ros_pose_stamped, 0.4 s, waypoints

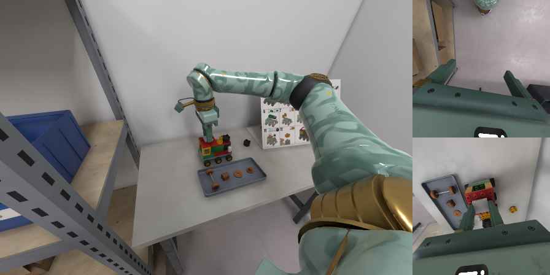R 524 -353 120, -4 -8 -100, 92 -40 0, 31. L 225 463 152, 0 -1 -100, -86 50 0, 110. Base. Head -42 36. Camera 205 -59 428, 60 -54 -59, -67 -74 0
right_pose: {position: {x: 0.5238, y: -0.3534, z: 0.1200}, orientation: {x: 0.835, y: 0.549, z: -0.038, w: 0.024}}
right_gripper: {position: 0.0307}
left_pose: {position: {x: 0.2250, y: 0.4631, z: 0.1521}, orientation: {x: 0.498, y: -0.867, z: 0.002, w: 0.004}}
left_gripper: {position: 0.1100}
base: {forward: 0.0000, left: 0.0000, turn_left: 0.000}
head: {pan: -0.733, tilt: 0.627}

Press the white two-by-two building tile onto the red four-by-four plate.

right_pose: {position: {x: 0.5254, y: -0.3540, z: 0.1188}, orientation: {x: 0.835, y: 0.549, z: -0.038, w: 0.024}}
right_gripper: {position: 0.0207}
base: {forward: 0.0000, left: 0.0001, turn_left: 0.000}
head: {pan: -0.733, tilt: 0.626}
